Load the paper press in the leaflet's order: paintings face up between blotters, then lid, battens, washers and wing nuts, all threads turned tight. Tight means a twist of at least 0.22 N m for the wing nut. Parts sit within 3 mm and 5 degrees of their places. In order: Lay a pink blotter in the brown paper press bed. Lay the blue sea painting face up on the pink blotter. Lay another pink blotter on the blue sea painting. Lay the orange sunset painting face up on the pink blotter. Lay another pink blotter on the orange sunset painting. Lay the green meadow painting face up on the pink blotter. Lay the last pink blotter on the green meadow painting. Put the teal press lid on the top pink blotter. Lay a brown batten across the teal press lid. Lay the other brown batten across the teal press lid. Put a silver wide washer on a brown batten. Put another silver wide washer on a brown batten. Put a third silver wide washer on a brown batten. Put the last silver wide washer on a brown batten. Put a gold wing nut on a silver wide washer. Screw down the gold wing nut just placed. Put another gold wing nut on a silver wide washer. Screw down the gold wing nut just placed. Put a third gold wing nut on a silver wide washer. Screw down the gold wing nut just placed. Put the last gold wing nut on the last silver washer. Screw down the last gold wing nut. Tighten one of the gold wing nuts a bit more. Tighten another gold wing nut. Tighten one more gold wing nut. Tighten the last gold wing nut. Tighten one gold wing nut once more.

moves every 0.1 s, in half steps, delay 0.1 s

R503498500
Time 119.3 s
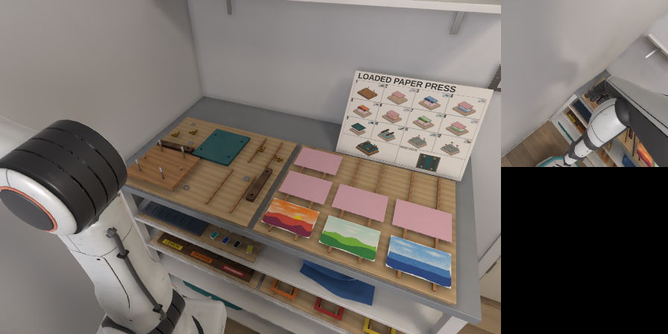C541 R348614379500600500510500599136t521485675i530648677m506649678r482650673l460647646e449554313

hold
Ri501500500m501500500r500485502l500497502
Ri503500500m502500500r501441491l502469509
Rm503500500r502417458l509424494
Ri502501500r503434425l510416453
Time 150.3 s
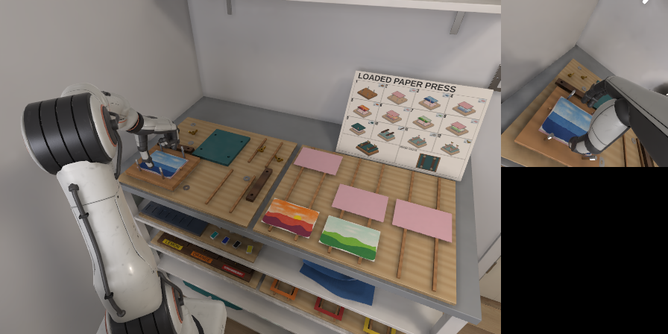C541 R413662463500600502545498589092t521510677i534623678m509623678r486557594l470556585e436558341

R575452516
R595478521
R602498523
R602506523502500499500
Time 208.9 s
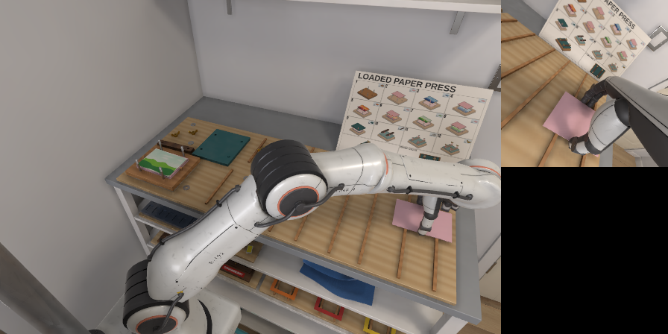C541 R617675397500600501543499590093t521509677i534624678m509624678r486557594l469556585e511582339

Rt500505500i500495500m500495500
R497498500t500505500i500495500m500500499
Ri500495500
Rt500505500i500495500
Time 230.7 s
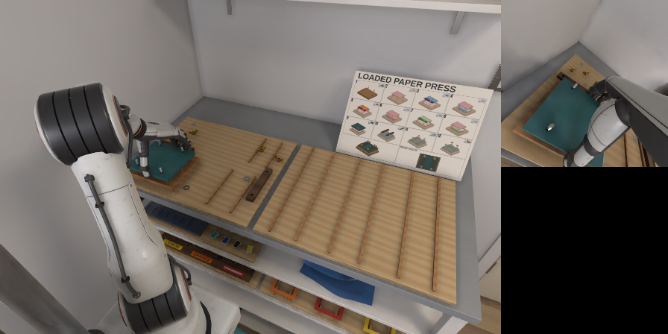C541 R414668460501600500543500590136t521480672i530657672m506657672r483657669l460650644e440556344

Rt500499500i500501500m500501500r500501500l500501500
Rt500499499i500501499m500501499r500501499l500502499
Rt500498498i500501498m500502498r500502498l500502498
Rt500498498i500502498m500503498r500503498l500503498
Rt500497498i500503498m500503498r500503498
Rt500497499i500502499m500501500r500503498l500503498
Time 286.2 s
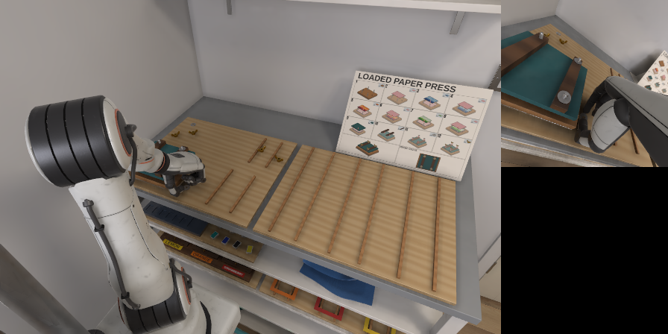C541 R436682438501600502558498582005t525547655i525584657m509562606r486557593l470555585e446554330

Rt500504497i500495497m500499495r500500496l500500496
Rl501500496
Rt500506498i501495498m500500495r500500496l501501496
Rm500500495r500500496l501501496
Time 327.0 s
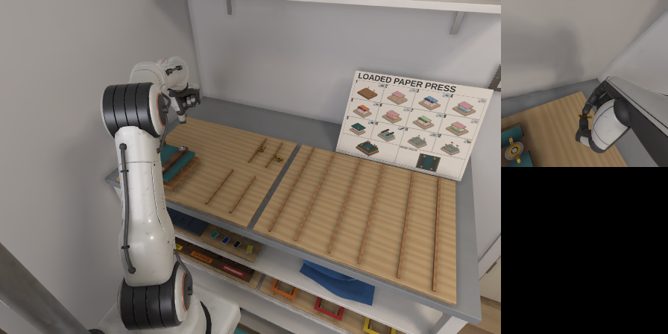C541 R424658508500600503487497599002t524549654i526580657m509564589r485561579l469560572e444569374

R451496410497494500500
R451500410497494500500
R449500409498494501500
R449500409498494501500
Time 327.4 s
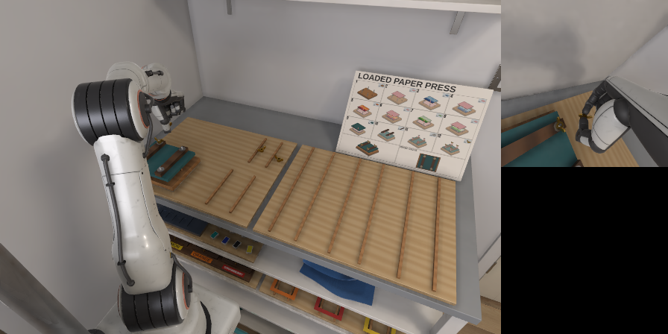C541 R413656489501600503482497598002t524549654i526580657m509564589r485561579l469560572e442561358

R449498409497494500500
R448500410496494501500
R449504412496494501500
R455510418497494500500
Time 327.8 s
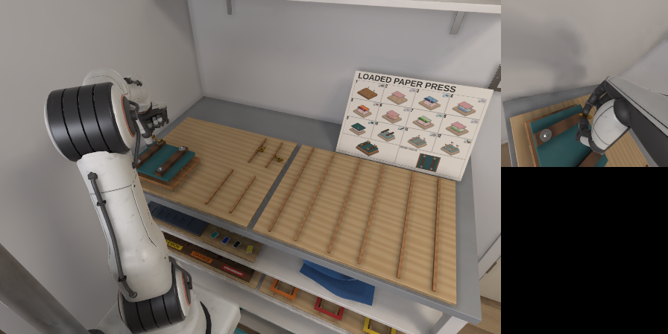C541 R402656470500600504478497598002t524549654i526580657m509564589r485561579l469560572e442556343

R462514432
R475520456497496503500
R487522476
R496516490
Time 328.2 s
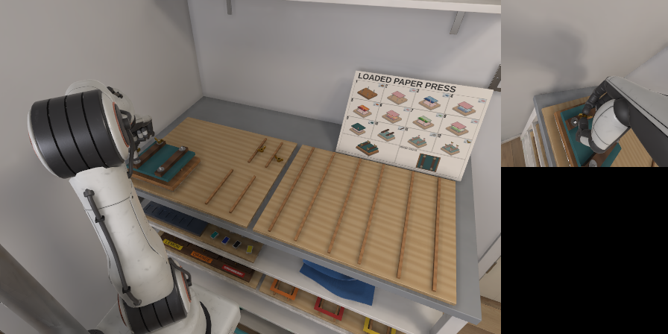C541 R394659456500600503475497597002t524549654i526580657m509564589r485561579l469560572e443555335

hold
hold
hold
hold
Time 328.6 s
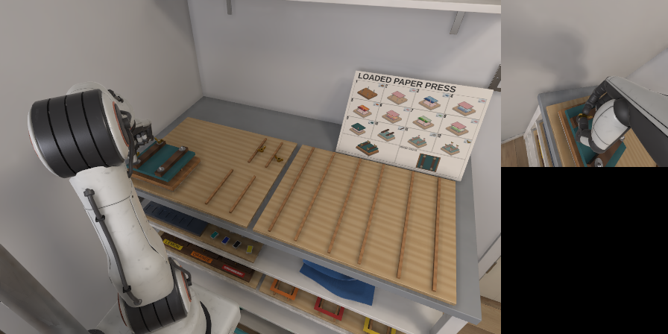C541 R393661455499600502475498597002t524549654i526580657m509564589r485561579l469560572e443555335

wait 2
R502500499
R502506499
R503508500
R503508500
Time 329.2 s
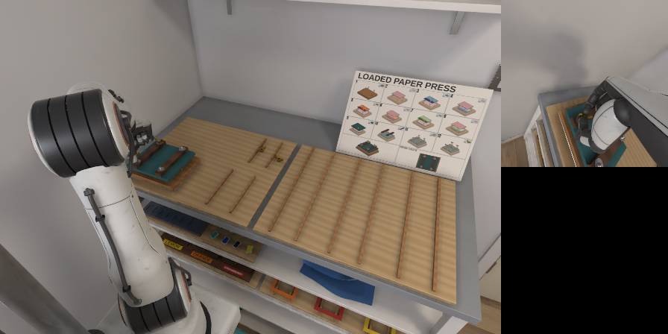C541 R393662455499600502475498597002t524549654i526580657m509564589r485561579l469560572e443555335

R503506497
R502506496
R502506499
R502508499
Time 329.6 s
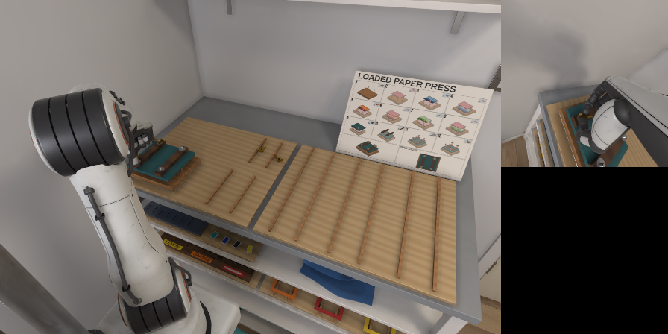C541 R393663455499600502475498597002t524549654i526580657m509564589r485561579l469560572e443555336

R502506499
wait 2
Rt501503499i500497498
Rt500500501i500499500
Rt500499500i500501500
Rt500499500i500502500
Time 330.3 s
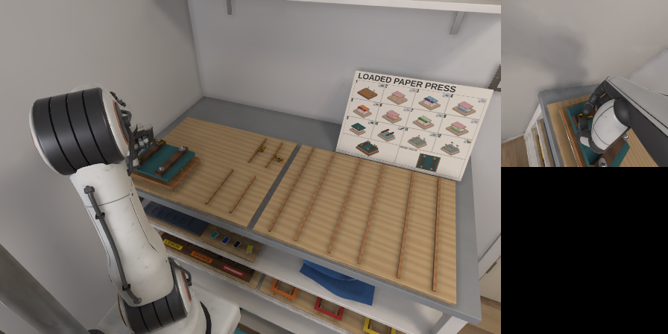C541 R393665455499600502475498597003t524548655i526581657m509564589r485561579l469560572e443555337

Rt500498500i500503500
Rt501497500i500503500
Rt501496500i500503500
Rt500498500i499504500m500499504r500499502l500499502
Rt500501500m500498509r501495505l501496504
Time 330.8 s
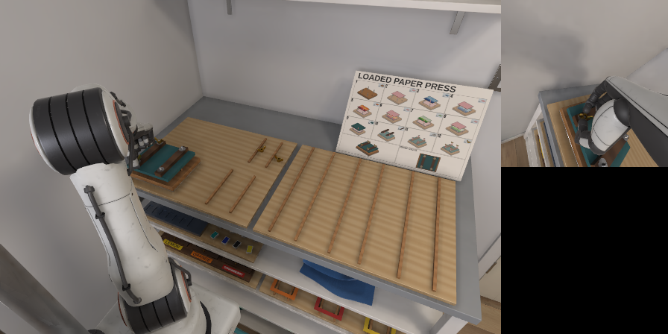C541 R393665455499600502475498597008t524545655i526584657m509564589r485561579l469560572e443555337

Rm500497511r500499507l500498506
R502496499500502500500t500497500i499505500m500500508r500499505l502497506
R503490503500504500500t500491501i499510500m500500503l501499507
R502486506500506500500t498486503i498514502m500500503r500500503l501499506
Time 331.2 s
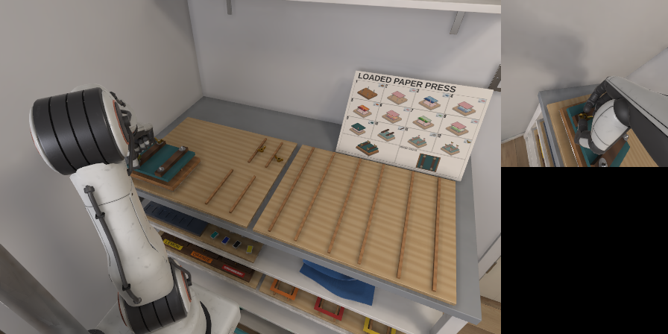C541 R393665455500600502475498597009t524544654i525589657m509561601r486558586l469556578e443555337

R502484506502506499500t496485511i497516512m500500503r500500503
R502484506502506499500t497486518i498511518m500500503r500500503
R504484505500504500500t499490516r500500503
R503486503500504500500t500493509i500503506r500500503
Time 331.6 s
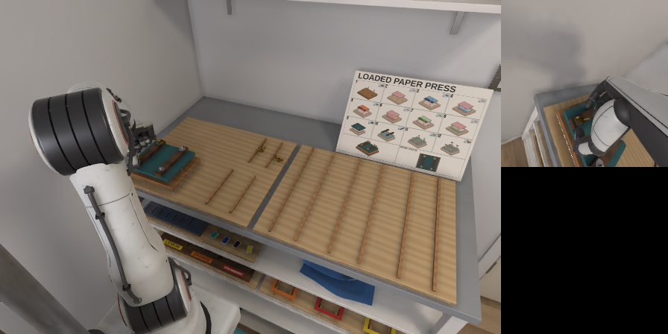C541 R394662456500600503480497598038t521526667i521609670m509562604r486558590l470555584e443555337

R503486503500506500500t501499502
R502488506500506500500t501500500r500499502
R502494506500506500500t500501499
R502498506500506500500t500501499
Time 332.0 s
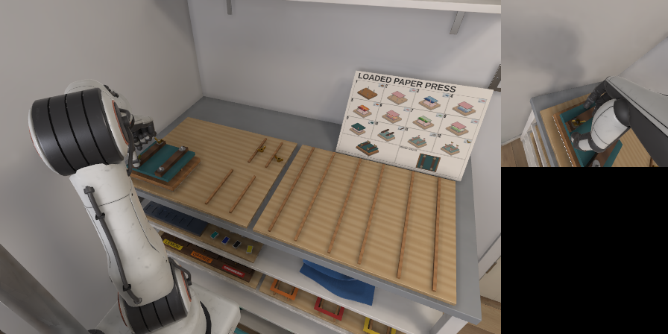C541 R394659458500600502483498599045t522521676i521612676m509562605r486558593l470555584e443555337

R502498506500506500500t500500499
R504498505502506499500t500499500
R504498505
R502498506500504500500
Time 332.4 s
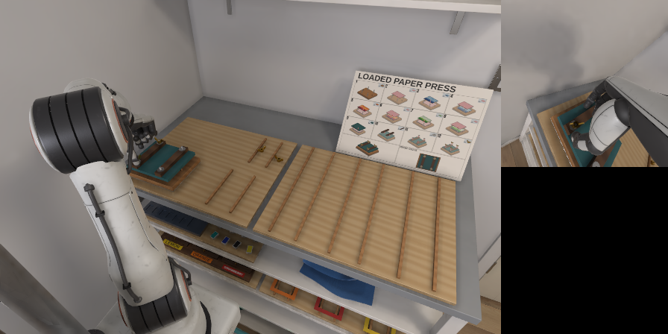C541 R395659459500600502488498599044t522521675i521612676m509562605r486557594l470555584e442555338

R502498506500506500500
R494498500501506502500
R481498493
R470500497
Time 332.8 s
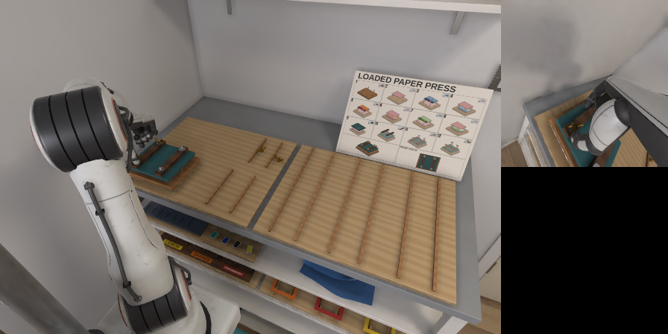C541 R394659460500600503492497600045t521520675i521612676m509562605r486557594l470555584e441555339

R467500508
R473500518
R482496529t499503500
R496498535
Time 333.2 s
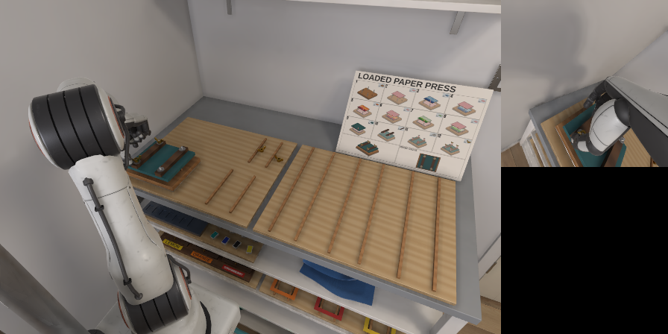C541 R388659462500600503492497600047t521518675i521612676m509562605r486557594l470555584e439556342

R512498535500500500500t499505500
R524498527t499506499
R534498518t499506499
R541498504t498505499
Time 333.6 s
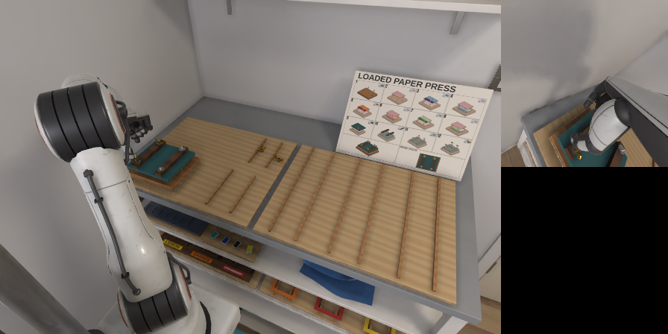C541 R388659469500600502492498600046t523520675i521612676m509562605r486557594l470555584e437558347

R540498489t498504499
R533498474t498503499
R522500465t496501499
R508500461t496499499
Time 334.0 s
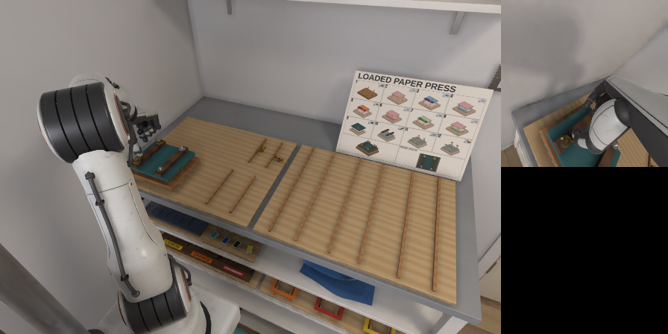C541 R396659468500600502492498600037t522529674i521612676m509562605r486557594l470555584e440557344

R491500460
R478500466t499496500
R469500479t500495500
R465500493
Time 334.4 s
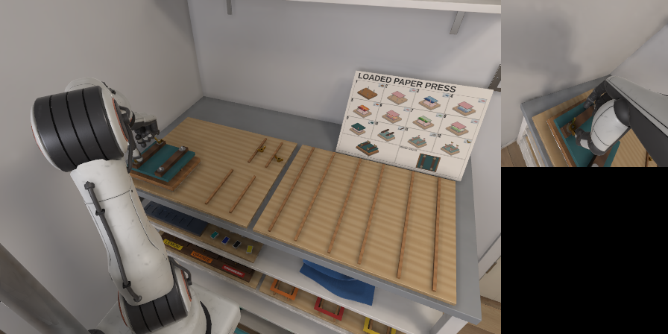C541 R395659461500600503492497600036t517530672i521612676m509562605r486557594l470555584e441555339

R464498507t502497501
R470498521
R479496531
R495498536t503504500
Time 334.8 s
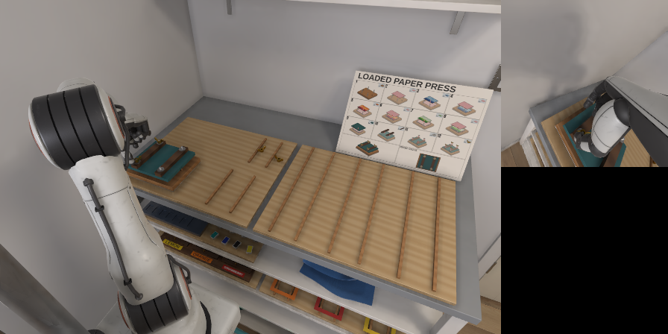C541 R388659462501600502492498600043t516522673i521612676m509562605r486557594l470555584e439556342

R512498535t503505500
R525498529t502506500
R536496519t499506500
R538498504t497505500
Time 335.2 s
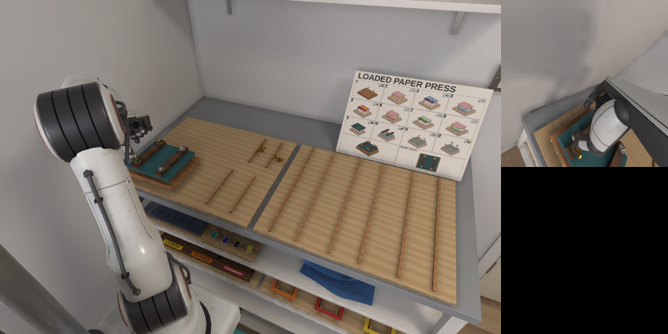C541 R389659469500600502492498600041t522524674i521612676m509562605r486557594l470555584e437558347

R539498490t496503500
R533500477
R524500466t497498500
R507500462t497496500
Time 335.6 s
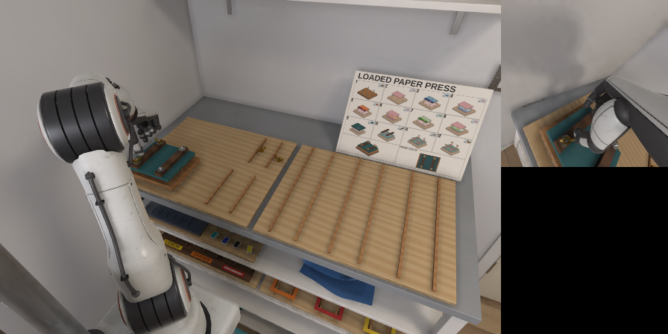C541 R396659468500600502492498600034t520531673i521612676m509562605r486557594l470555584e440557344

R491498463t499495500
R480500467t500494500
R469498477t501494500
R464500492
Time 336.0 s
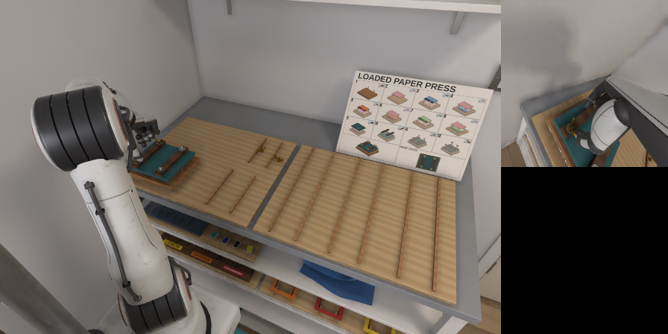C541 R395659461500600503492497600036t517529673i521612676m509562605r486557594l470555584e441555339

R463498506t502497500
R470498518
R481496530
R496498535t501504500
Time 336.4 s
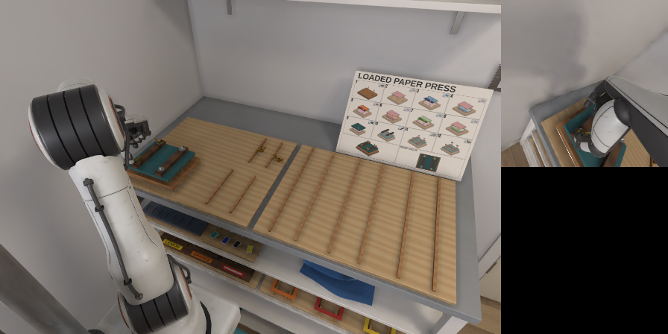C541 R388659461501600502492498600044t516522673i521612676m509562605r486557594l470555584e439556342

R510498536t501505500
R523498530t500506500
R534498521t499507500
R539498506
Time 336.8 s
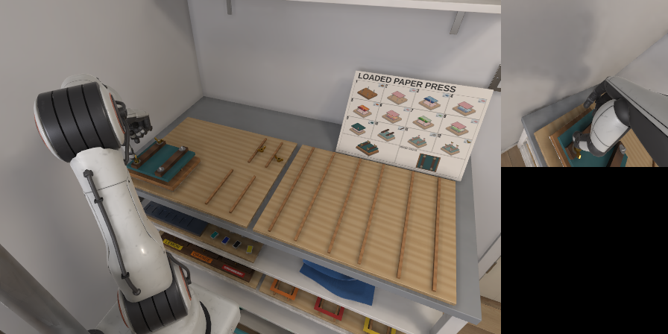C541 R388659469500600502492498600042t520524674i521612676m509562605r486557594l470555584e437558347

R539498490t499503500
R533498477t499500500
R524500466t498498500
R510500462
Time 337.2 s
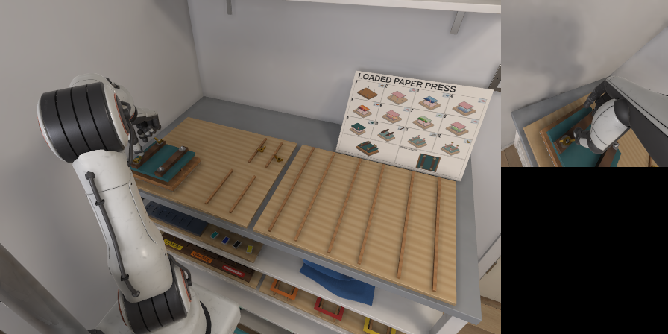C541 R396659468500600502492498600034t520531673i521612676m509562605r486557594l470555584e440557345

R494500460t497495500
R480500467t500494500
R470498478t501494500
R465500491t502495501
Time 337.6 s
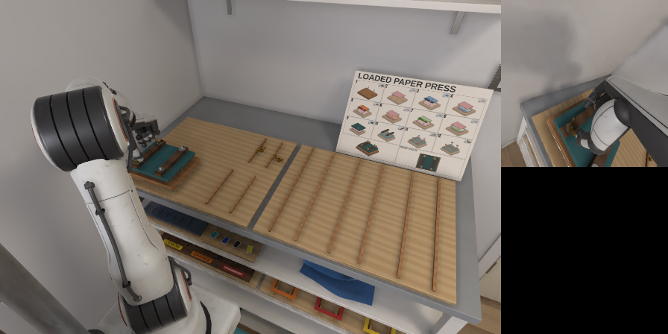C541 R395659461500600503492497600036t516530673i521612676m509562605r486557594l470555584e441555339

R463498503t502496501
R468498518
R477496531t505500500
R485498529t506503500
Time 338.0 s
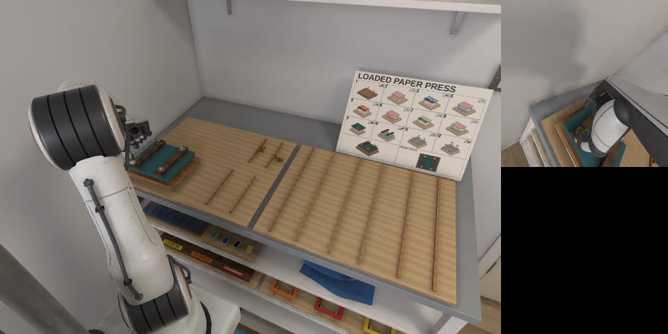C541 R388660461501600502492498600045t513521674i521612676m509562605r486557594l470555584e439556342

R492496518t507507500
Rt505510499
Rt504513499
Rt503515499
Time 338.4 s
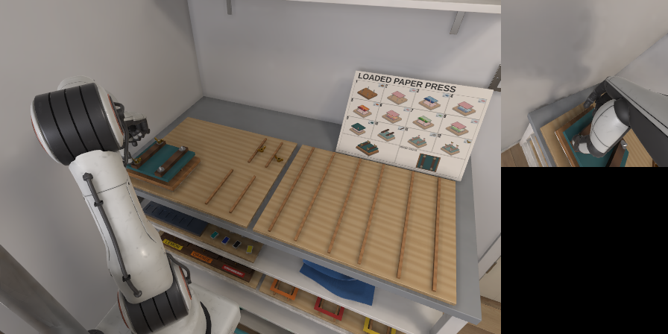C541 R386660464501600502492498600049t517516674i521612676m509562605r486557594l470555584e437557345

Rt502516499
R501488504t503519498
R501478504
R502464506t502519497
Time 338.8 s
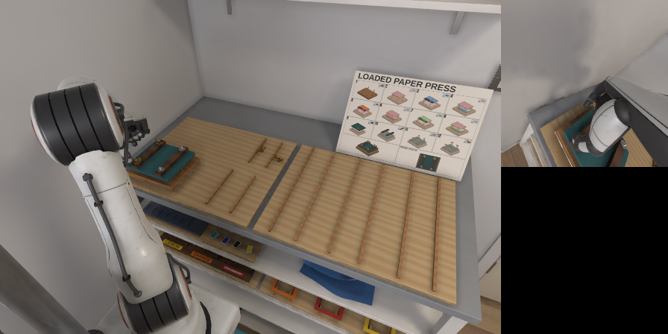C541 R386660464501600502492498600046t519519674i521612676m509562605r486557594l470555584e437557345

R507452505t500514498
R531456502500504500500t499508498
R567468500500510500500t500490502
R595486499500516500500t501487499i500495489
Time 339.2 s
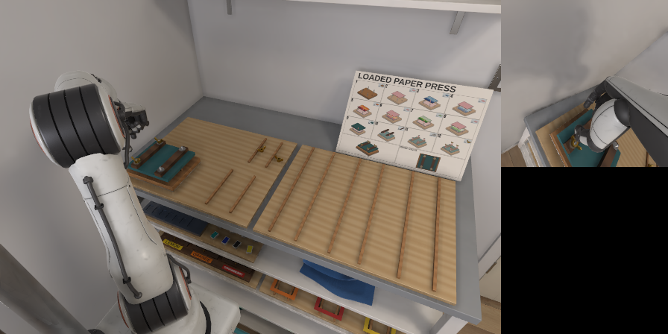C541 R389651465500600503493497600028t521538672i521612676m509562605r486557594l470555584e439556342

R606502500500518500500t501494492i502489480
R609514497500518500500t502504482i502490483
R609518497500518500500t500502489i502490492
R608518499500518497500t501505492i501491499
